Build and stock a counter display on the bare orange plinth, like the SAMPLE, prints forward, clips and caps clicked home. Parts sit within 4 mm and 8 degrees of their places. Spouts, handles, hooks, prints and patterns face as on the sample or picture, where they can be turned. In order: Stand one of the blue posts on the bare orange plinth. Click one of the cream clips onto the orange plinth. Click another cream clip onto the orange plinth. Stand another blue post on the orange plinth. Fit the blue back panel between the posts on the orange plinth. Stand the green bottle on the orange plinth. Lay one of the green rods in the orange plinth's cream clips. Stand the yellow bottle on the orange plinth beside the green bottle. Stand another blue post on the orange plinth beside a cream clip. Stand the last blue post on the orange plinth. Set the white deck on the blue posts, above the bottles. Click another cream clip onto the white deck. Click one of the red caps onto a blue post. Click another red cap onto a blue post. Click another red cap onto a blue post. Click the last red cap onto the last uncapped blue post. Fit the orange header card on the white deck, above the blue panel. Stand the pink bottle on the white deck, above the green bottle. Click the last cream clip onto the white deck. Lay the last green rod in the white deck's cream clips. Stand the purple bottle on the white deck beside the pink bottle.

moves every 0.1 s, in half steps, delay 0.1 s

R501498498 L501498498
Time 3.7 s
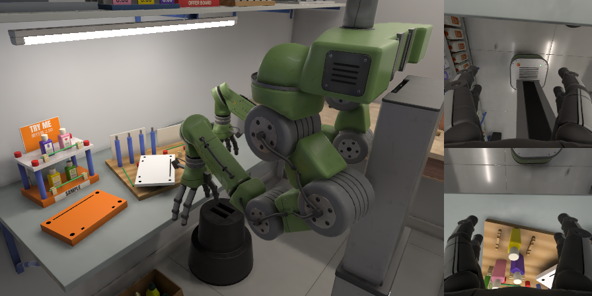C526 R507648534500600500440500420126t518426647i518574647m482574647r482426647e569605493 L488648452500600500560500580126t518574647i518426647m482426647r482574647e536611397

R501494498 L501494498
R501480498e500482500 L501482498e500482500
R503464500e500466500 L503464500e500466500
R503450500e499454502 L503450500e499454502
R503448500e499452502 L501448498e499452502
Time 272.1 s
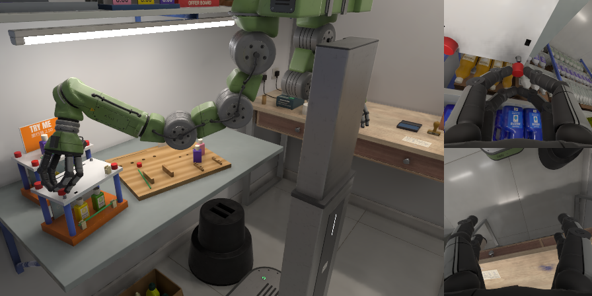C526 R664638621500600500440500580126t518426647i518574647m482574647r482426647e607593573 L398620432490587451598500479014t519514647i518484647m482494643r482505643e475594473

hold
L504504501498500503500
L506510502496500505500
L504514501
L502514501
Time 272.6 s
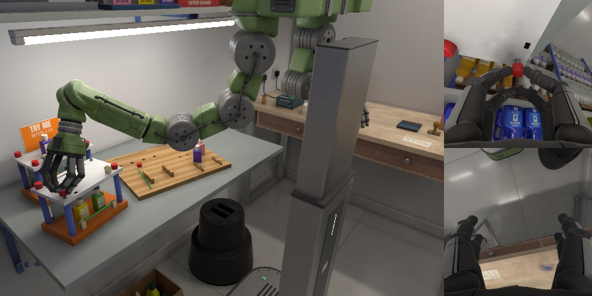C526 R664638621500600500440500580126t518426647i518574647m482574647r482426647e607593573 L398622433488586450598501479014t519514647i518484647m482494643r482505643e477596473

L500514500
L501514498
L501508498
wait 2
Lt500494498i500509497m500503499r500497499
L501506498t501500500i500501500m500501500r500499500
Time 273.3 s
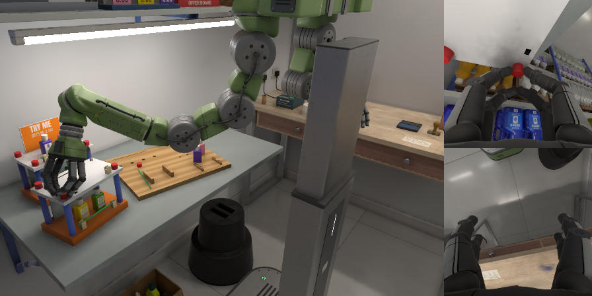C526 R664638621500600500440500580126t518426647i518574647m482574647r482426647e607593573 L398624433488586450598501479014t518515647i518484647m482493643r482506643e478597474

Lt500501500i500499500m500499500r500501500
Lt500502500i500498500m500498500r500502500
Lt500502500i500498500m500498500r500502500
L502500497t500503500i500497500m500497500r500503500
L502494497t500506499i500492500m500491501r500510501
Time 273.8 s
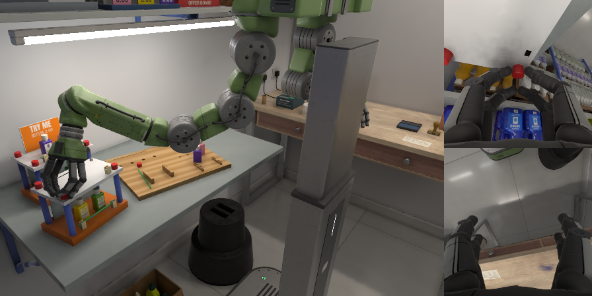C526 R664638621500600500440500580126t518426647i518574647m482574647r482426647e607593573 L398625433488586450598501479019t519518647i518482646m482491644r482508643e478597474

L501486498i500492500m500489502r500512502
L500476497t500503500i500496500m500490503r500511503
L500472497i500501500m500493502r500507502
L500480497i500502500
hold
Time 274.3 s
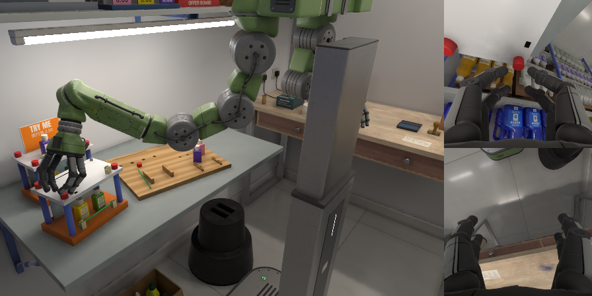C526 R664638621500600500440500580126t518426647i518574647m482574647r482426647e607593573 L398620433488586450598501479029t519522647i518477647m482479646r482521646e476595473

hold
Lr500501500
Lt500497500i500503500m500502500r500498500
Lt500494500i500505500m500505500r500496500
L503500500
L503502500t500494500i500505500m500505500r500496500
Lt500494500i500505500m500505500r500496500
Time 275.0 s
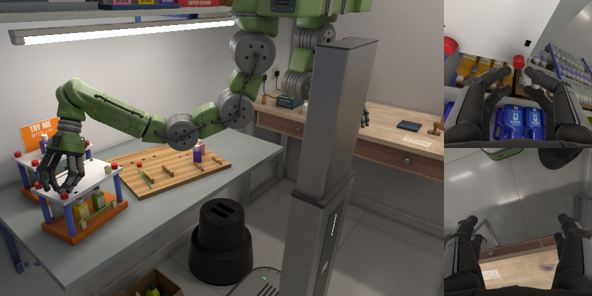C526 R664638621500600500440500580126t518426647i518574647m482574647r482426647e607593573 L398621433488586450598501479018t519516647i518482647m482483646r482518646e477595473

L501502498t500494500i500505500m500505500r500496500
L501502498i500505500m500505500r500496500
L501502498i500505500m500505500r500496500
Lt500499500m500503500r500496500
L503502500t500498499i500502499m500502499r500499499
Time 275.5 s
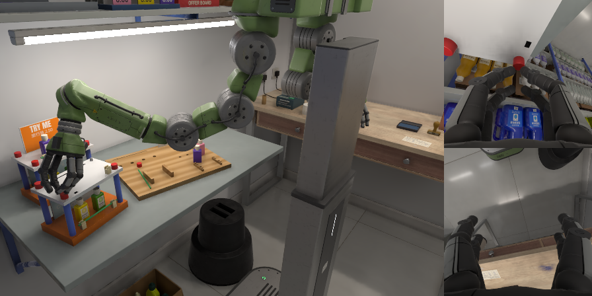C526 R664638621500600500440500580126t518426647i518574647m482574647r482426647e607593573 L398621432488586450598501479005t519510647i518489647m482489647r482512646e477596473

L503506500t500494498i500507497m500507497r500494498
L503516500500500497500t499500500i500501500m500501500r500498500
L504526501501500496500t500499500i500501500r500501501
L503538502502500494500t500496498i500506497m500502499r500498499
L503548502503500492500t501493497i500510496m500507497r500493497
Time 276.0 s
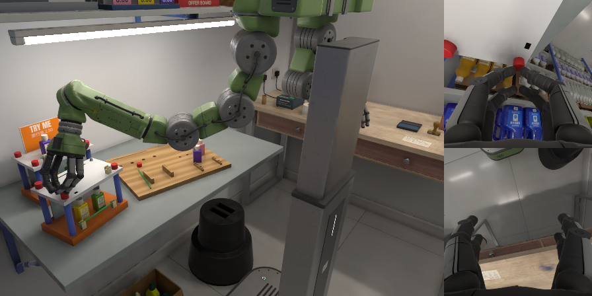C526 R665639622500600500440500580126t518426647i518574647m482574647r482426647e607593573 L398622433489586450598501479005t518509646i518488646m482492646r482510646e476596473

L503548500r500493497
Lt501491497i500515496m500509496r500491496
Lt501489495i500518493m500512494r500488494
Lt501488495i500519493m500512494
hold
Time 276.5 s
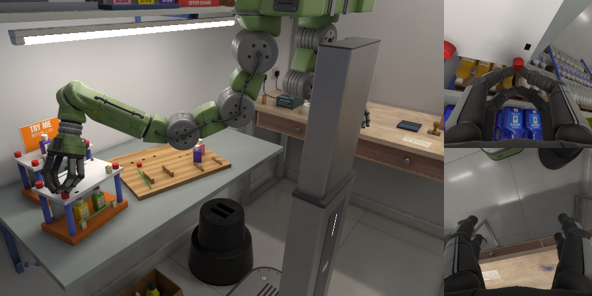C526 R665639622500600500440500580126t518426647i518574647m482574647r482426647e607593573 L398622433489586451598500479005t517509646i518488645m482495644r482507644e476595473

L501540496m500512494r500488494
L499534494498500496500i500520493
L499526494
L500516497498500499500
L498504496497500500500
L499494494496500502500t501488495i500517493m500511495r500489495
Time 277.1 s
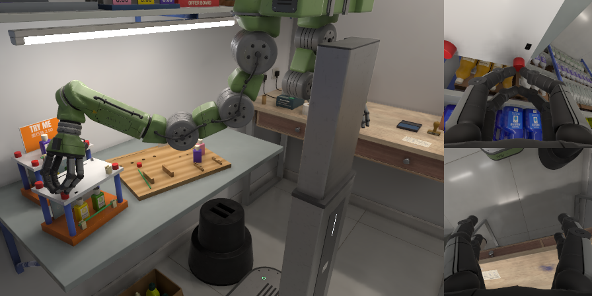C526 R664639621500600500440500580126t518426647i518574647m482574647r482426647e607593573 L398622433489586450598501479005t518510646i518489646m482495644r482507644e476596473

L501488496t501489495i500515493m500509495r500491496
L501482498t500490496i500513494m500508497r500493497
Lt500492496i500512495m500506497r500495498
Lt500504501i500496502m500495502r500503502
Lm500495502
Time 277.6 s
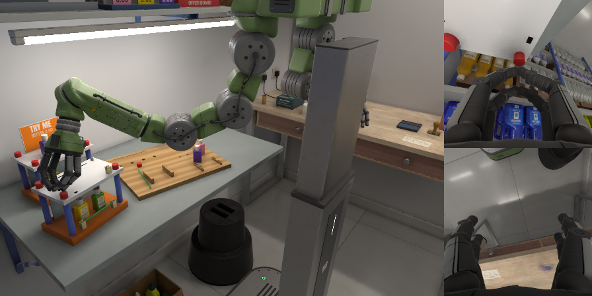C526 R664638621500600500440500580126t518426647i518574647m482574647r482426647e607593573 L397620432488585449598501479000t518506645i518494644m482495644r482507644e476595473

Lt500503502r500502502
Lt500501501i500498501
hold
L502494501t500504500i500496500m500495500r500505500
L504480505t500510500i500490500m500490500r500510500
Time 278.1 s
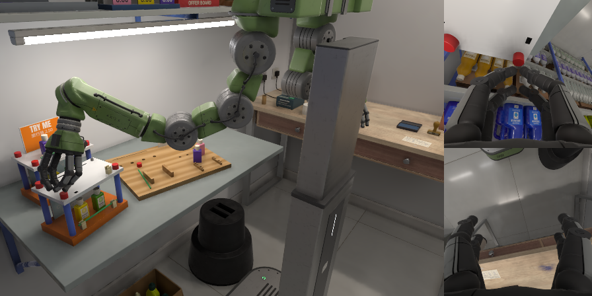C526 R664638621500600500440500580126t518426647i518574647m482574647r482426647e607593573 L397620432488585449598501479004t519510647i518490646m482490646r482510647e476595474

L505472516503502500500t500515500i500485500m500485500r500515500
L508478536505506496500
L511490561509510494500
L514502591512512491500
L518510612516516489500
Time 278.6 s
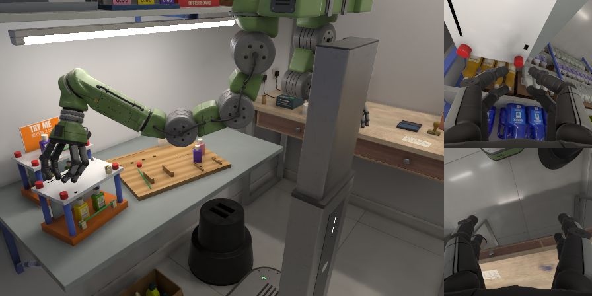C526 R664638621500600500440500580126t518426647i518574647m482574647r482426647e607593573 L399615443488588454596499474033t519525647i518475646m482476646r482525647e477593477

L521514624517518488500
L522512627516520489500
L523512628516520489500e517476538
L524512627515520486500e519464535
L526518625515522486500e517470533
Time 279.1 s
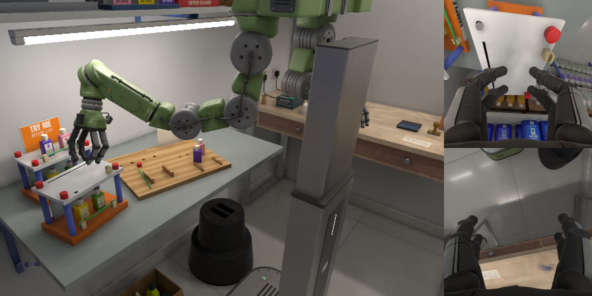C526 R664638621500600500440500580126t518426647i518574647m482574647r482426647e607593573 L404619477490594468590494457034t519525647i518475646m482475646r482525647e481588487

L527528623516522489500e512492534
L526538621517522491500e513508530
L528548619517524491500
L528556612517526491500
L528562609517526491500
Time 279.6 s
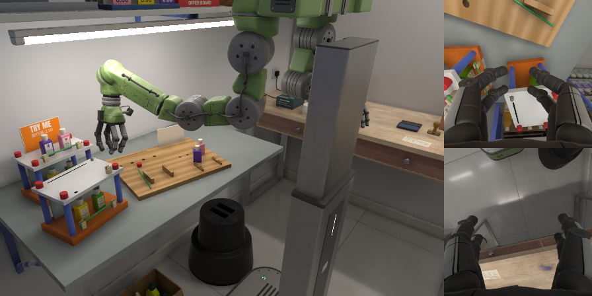C526 R664638622500600500440500580126t518426647i518574647m482574647r482426647e607593573 L412629510494598482578493438034t519525647i518475646m482475646r482525647e484590496

L527568606519524492500
L525568599520522493500
L521570584516518495500
L517568563515514496500
L511560536511508498500
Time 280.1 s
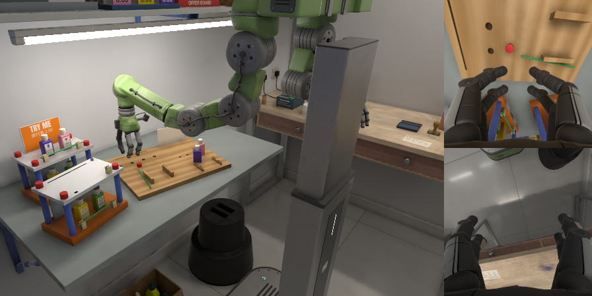C526 R664638622500600500440500580126t518426647i518574647m482574647r482426647e607593573 L418647536500600496564497423034t519525647i518475646m482475646r482525647e485599502

L503544512506504499500
L500522503
L501506498
hold
hold
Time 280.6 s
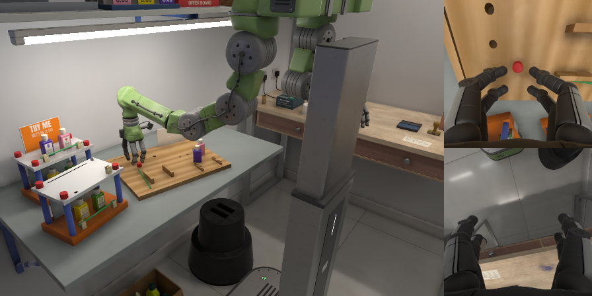C526 R664638621500600500440500580126t518426647i518574647m482574647r482426647e607593573 L419655540501600500562499421034t519525647i518475646m482475646r482525647e485601502

hold
hold
L498502496
hold
L501500496
hold
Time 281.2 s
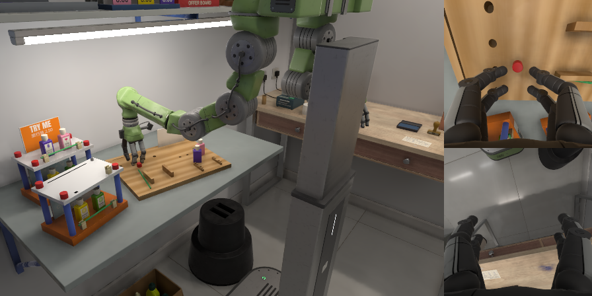C526 R664638622500600500440500580126t518426647i518574647m482574647r482426647e607593573 L419655540500600500562500421034t519525647i518475646m482475646r482525647e485601502

hold
L498510499t500499500i500501500r500499500
L497522500502500501500t500498499i500503499m500503499r500496499
L498528499t500493498i500510497m500510497r500489497
L500526497t500498500i500502500m500502500r500498500
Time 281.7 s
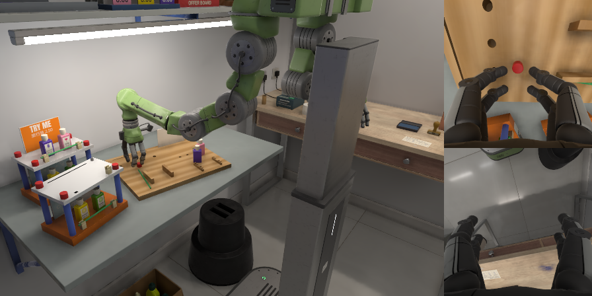C526 R664638622500600500440500580126t518426647i518574647m482574647r482426647e607593573 L418658540500600500562500421032t519524646i518476646m482476646r482523646e485602502

Lt500494499i500508499m500508499r500492498
L501504498t500502501i500497502m500496502r500504502
Li500497501
hold
Lt500498500i500502500m500502500r500498500
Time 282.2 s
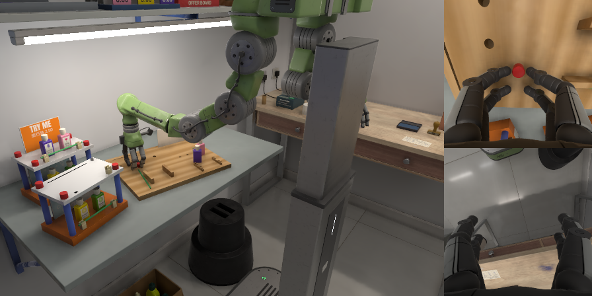C526 R664638622500600500440500580126t518426647i518574647m482574647r482426647e607593573 L418661540500600500562500421027t519522646i518479646m482478646r482521647e486602502

Lt500492500i500506500m500508500r500495500
Lt500491500i500510500m500510500
Lt500496500i500504500m500504500r500495500
Lt500501500i500499500m500504500r500495500
Lt500494498i500509497m500508497r500491497
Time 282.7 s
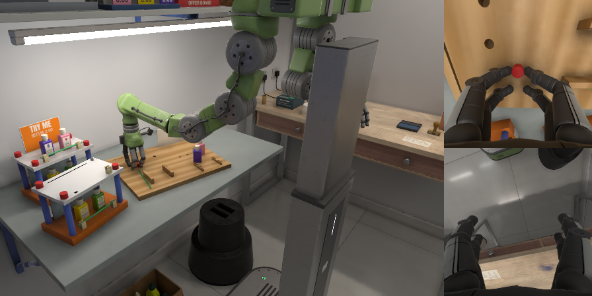C526 R664638622500600500440500580126t518426647i518574647m482574647r482426647e607593573 L418661540500600500562500421018t519516647i518483647m482485646r482516647e486602502

Lt500486494i500519492m500517492r500483492
Lt500481491i500527487m500523487r500477487
Lm500517491r500483491
Lt500482492i500527487m500515492r500485492
Li500526488
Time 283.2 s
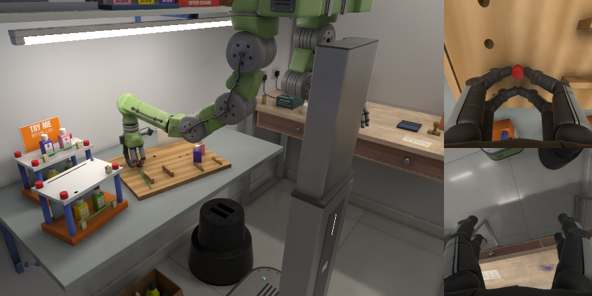C526 R664638622500600500440500580126t518426647i518574647m482574647r482426647e607593573 L418661540500600500562500421014t519514646i518484646m482495642r482506642e486602502

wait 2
L499478494
L499456492500502500500
L495438476502506501500
L493428457500508503500
L484420435500514503500
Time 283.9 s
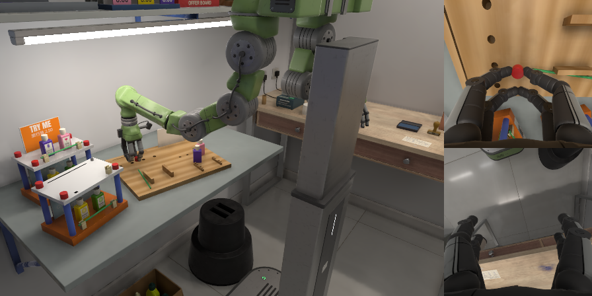C526 R664638622500600500440500580126t518426647i518574647m482574647r482426647e607593573 L417649535499600501559502419014t519514646i518484646m482495642r482506642e486600500

L473414419500518500500
L461416410498522499500
L452422408498526499500
L445430403498526499500e460438470
L444440402498524499500e459438469
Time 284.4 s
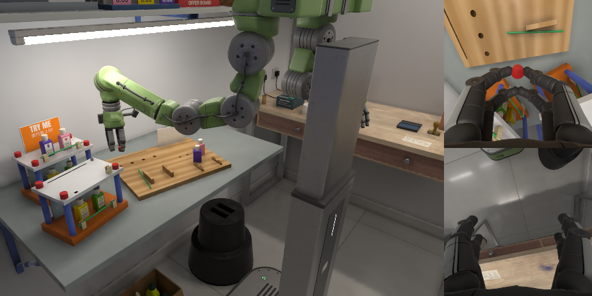C526 R664638621500600500440500580126t518426647i518574647m482574647r482426647e607593573 L407628513499600502541502409014t519514646i518484646m482495642r482506642e479588492

L444448402498520499500
L447458407498516499500
L455472423497510500500
L468490443
L484510468500502500500
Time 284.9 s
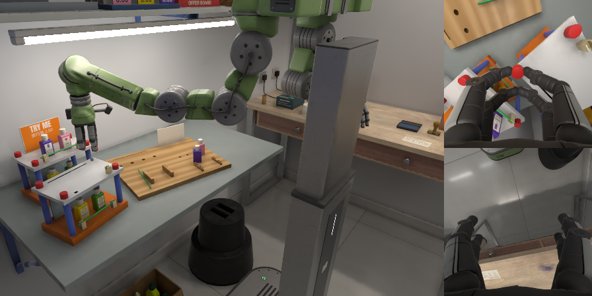C526 R664638621500600500440500580126t518426647i518574647m482574647r482426647e607593573 L394620491500600501530501404014t519514646i518484646m482495642r482506642e468577484

L494520488500502500500
L498514496
L501504498
hold
hold
